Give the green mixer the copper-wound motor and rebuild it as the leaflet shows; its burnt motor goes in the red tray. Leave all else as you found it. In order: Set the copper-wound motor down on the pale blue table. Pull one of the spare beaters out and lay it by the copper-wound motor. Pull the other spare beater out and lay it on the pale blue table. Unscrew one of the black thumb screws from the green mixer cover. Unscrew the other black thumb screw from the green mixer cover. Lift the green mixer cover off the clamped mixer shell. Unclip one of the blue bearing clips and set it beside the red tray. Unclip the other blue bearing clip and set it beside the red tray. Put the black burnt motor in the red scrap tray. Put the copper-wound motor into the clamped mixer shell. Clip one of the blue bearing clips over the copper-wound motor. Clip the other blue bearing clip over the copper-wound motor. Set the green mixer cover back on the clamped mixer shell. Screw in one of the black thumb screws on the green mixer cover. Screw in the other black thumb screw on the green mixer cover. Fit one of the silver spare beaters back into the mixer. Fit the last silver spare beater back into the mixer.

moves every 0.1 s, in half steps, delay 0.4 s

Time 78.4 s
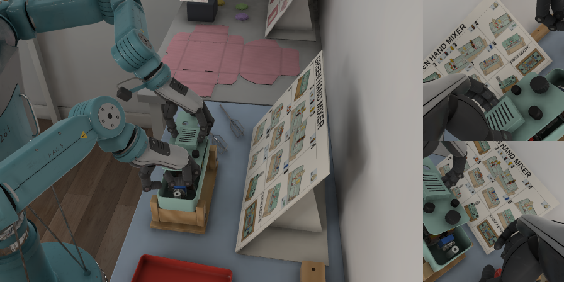C541 R479653392500600500599500515018t517524606i517570607m506543574e413604326 L485656439502600497401502515041t515481624i523425625m506425625e439610512

R504510538500518500500 L516500604e462504577
R503516536500518500500 L516500604e460508572
R502522531500516500500 L514500603t502461486e458508567
R500534526500512500500 L516500606e455510564
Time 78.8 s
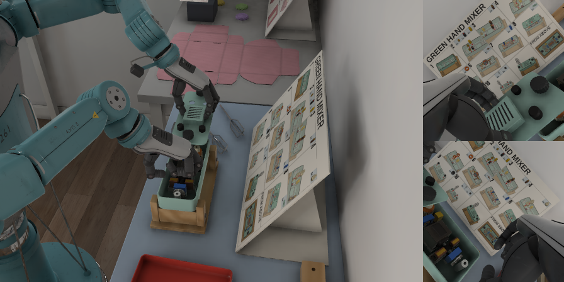C541 R480654400500600500600500501018t517524606i517570607m506543574e421601333 L489657461502600497401502515041t515481624i523425625m506425625e435611532

R501540520500510500500 L516500604e456506556
R502544512 L516500604e456506549
R502546505 L514502603e459508544
R499542502 L514500603e461508538
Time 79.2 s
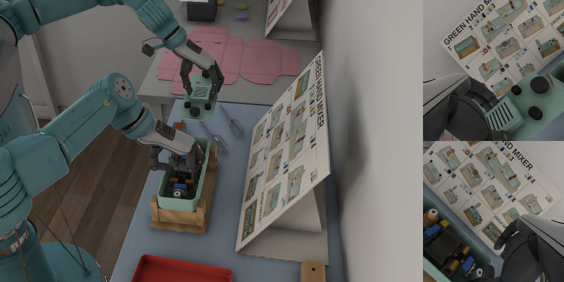C541 R480658408500600501599500489018t517524606i517570607m506543574e427601341 L492657483502600497401502515041t514481624i523425625m506424625e426613547

R498536499 L514500603e463506533
R500526500 L515498601e468502526
R500520500 L514500594
L511500574t505461486
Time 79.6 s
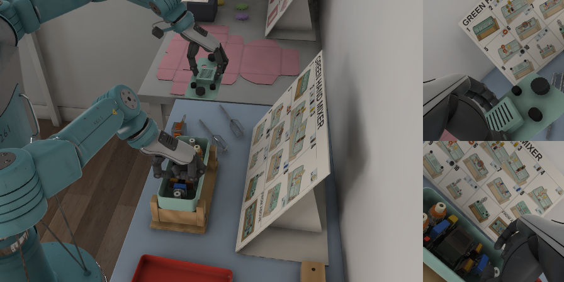C541 R481668410499600501599501485018t517524606i517570607m506543574e431605345 L495657506501600497401502515041t514481624i523425625m506424625e417614558

L509500551
L505500526
hold
Rt501500501 L500500500
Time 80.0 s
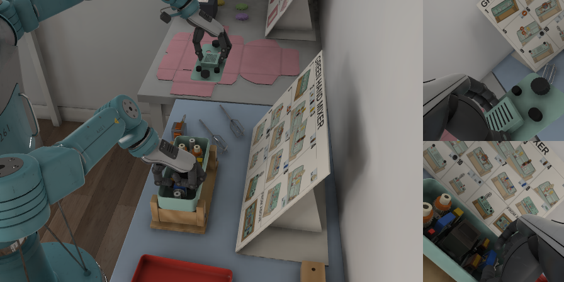C541 R481672410500600501599500486018t516524606i517570607m506543574e432607345 L498657526501600497401502515041t514481624i523425625m506424625e410615564

hold
Ri500500501
hold
Rt501505500i500495500
hold
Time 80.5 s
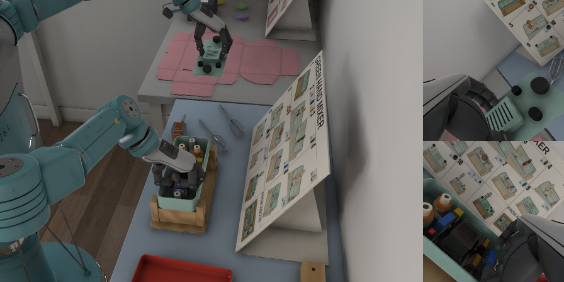C541 R481672410499600501599501486018t516524606i517570607m506543574e432607345 L499657531501600498401502515041t514481624i523425625m506424625e408616565

Ri501495500
Ri501495500
Rt501502500i500500499
Rt501503500i500501500
Rt500501499i500496499
R498506499t501506497i502490496m500500497
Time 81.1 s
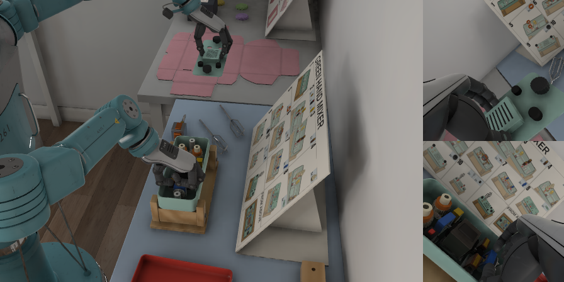C541 R481672410499600501599501486013t517527607i517566608m506543574e432607345 L499657531501600498401502515041t514481624i523425625m506424625e408616565

Rt501512494i502485493
Rt502515493i503484492m500500497
R497502501m500500497
R497500501i503483492m500500497
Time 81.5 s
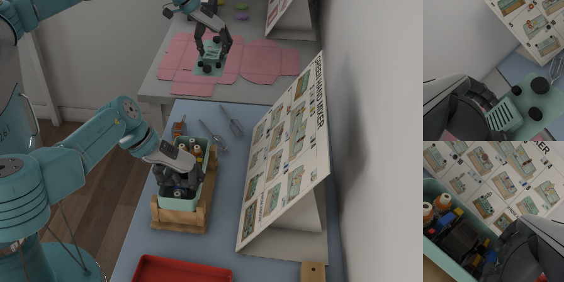C541 R481672410500600501599500486011t517528606i518565608m506543574e432607345 L499657531501600498401502515041t514481624i523425625m506424625e408616565

R498496499t501516493m500500497
R498492499
R498492499m500500497
Lt506461486i499520495
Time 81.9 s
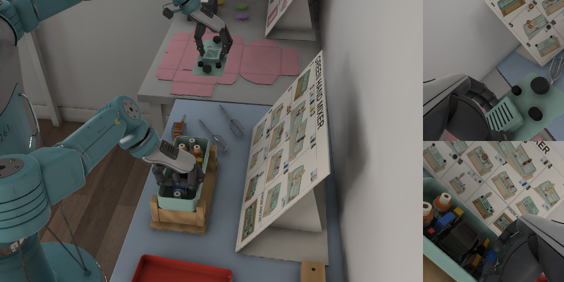C541 R481673410499600501599501486011t518528607i518565608m506544570e432607345 L499657531501600498401502515041t514481624i523425625m506424625e408616565

Rm500500497
R500498500
hold
Rm500501499
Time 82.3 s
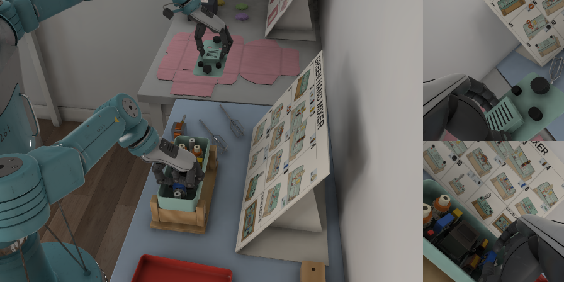C541 R481671410500600501599501486011t518528607i517564608m506544566e431607345 L499657531501600498401502515041t514481624i524425625m506424625e408616565

Rt501512494i503488494
R500504500t500504498i501496498
R500508500t500499500i500501500m500499501
R500510500t500498500
R500512500t500496501i499503501
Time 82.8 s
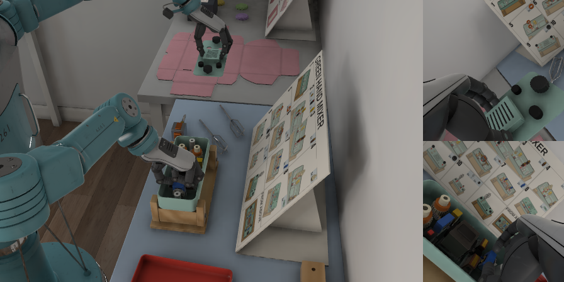C541 R481671410500600501599500486011t518528607i517564608m506544564e431607345 L499657531501600498401502515041t516481625i525425625m506425625e408616565

hold
hold
Rt500497502i500501500
hold
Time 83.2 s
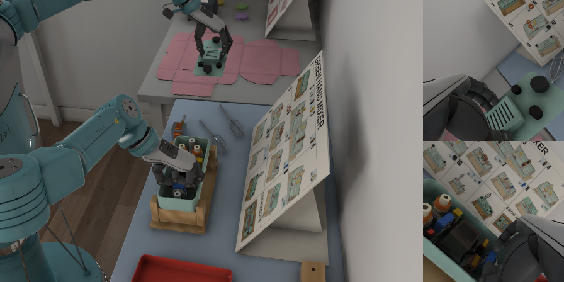C541 R481672410500600501599500486011t518528607i518565608m506544564e431607345 L499657531501600498401502515041t516481625i525425625m506425625e408616565

Rt500502501i500496499m500500510
Rt501504500i501494499
Ri501494499
Rt501504500i500500499
Ri500500499
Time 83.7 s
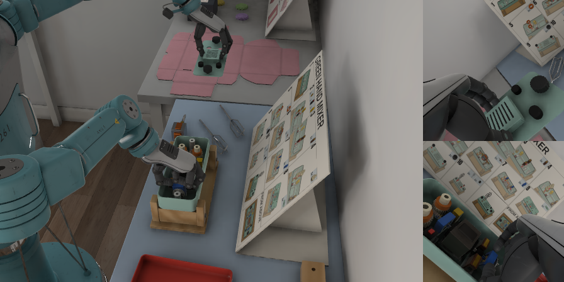C541 R481672410500600501599500486014t517527606i517567609m506543565e432608345 L499657531501600498401502515041t516481625i525425625m506425625e408616565

Rt500503501
Rt500503501 Lt503461486
Rt500503501
hold
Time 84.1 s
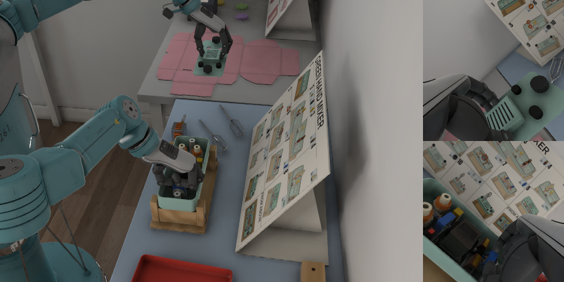C541 R481672410500600501599500486009t517530605i518564608m506543574e432608345 L499657531501600498401502515041t516481625i525425625m506425625e408616565

Rt501503501i500499500
hold
hold
hold
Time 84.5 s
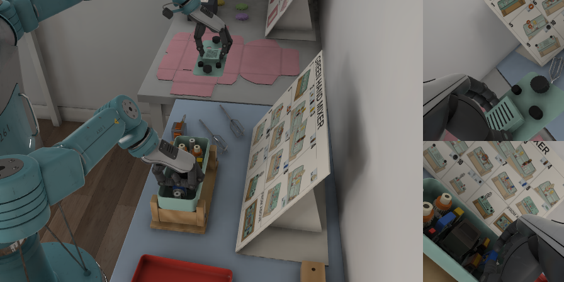C541 R481672410500600501599500486008t517532606i517565608m506543574e432608345 L499657531502600498401502515041t516481625i525425625m506425625e408616565

Rt501499500i501496498
Rt501504498i502491496m500500498
Rt502510495i503486493m500500497
Rt501511495i502486493m500500497
